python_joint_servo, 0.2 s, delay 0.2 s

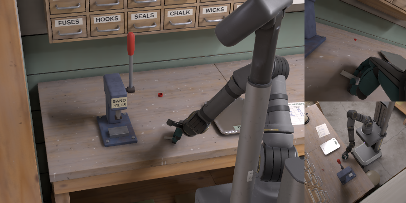R joints 18 39 42 124 -130 35 166, 497 158 -2, 19 39 -90, 90 -44 -1, 4, tips 15 26 90, 15 49 91, 5 36 60. Torso joints 557. Camera -893 619 1115, 81 -22 -55, -25 -97 2
arm.servo_j([0.310, 0.680, 0.729, 2.172, -2.266, 0.614, 2.889])
arm.gripper.move(0.004)
arm.move_thumb(0.015, 0.026, 0.090)
arm.move_index(0.015, 0.049, 0.091)
arm.move_middle(0.005, 0.036, 0.060)
torso.move(0.557)

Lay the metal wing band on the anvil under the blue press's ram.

arm.servo_j([0.354, 0.643, 0.782, 2.183, -2.201, 0.603, 2.830])
arm.gripper.move(0.000)
arm.move_thumb(0.015, 0.029, 0.088)
arm.move_index(0.015, 0.045, 0.090)
arm.move_middle(0.005, 0.036, 0.057)
